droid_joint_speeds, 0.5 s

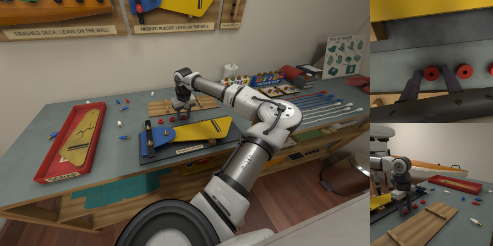R joints 68 104 -91 98 -76 87 23, 735 -161 15, 0 0 -100, -11 99 0, 44. Torso joints 540. Base. Camera 248 -23 474, 68 -20 -71, -29 -96 0

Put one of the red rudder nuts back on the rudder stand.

[0.00, 0.00, 0.00, 0.00, 0.00, 0.00, 0.00, 1.00, 0.000, 0.000, 0.000, 0.000]
